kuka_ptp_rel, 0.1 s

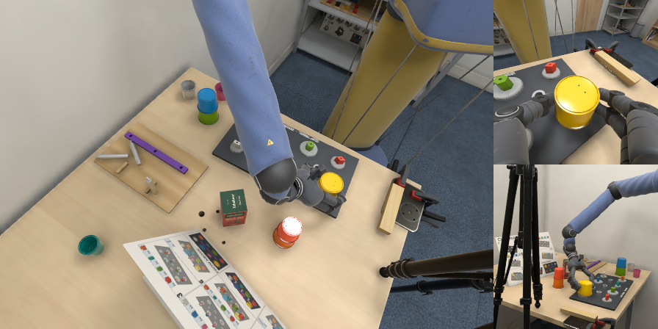R joints 77 70 -117 100 -50 42 89, 478 -384 66, -35 72 -60, 88 47 4, 67, tips 0 -45 176, 15 44 178, -15 44 178. Torso joints 774. Base. Camera 831 -669 783, -49 4 -87, -4 100 7

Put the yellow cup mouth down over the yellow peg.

PTP_REL {A1 -0.21, A2 -0.15, A3 0.00, A4 -0.21, A5 0.15, A6 0.00, A7 -0.07}
GRIP(51.6)
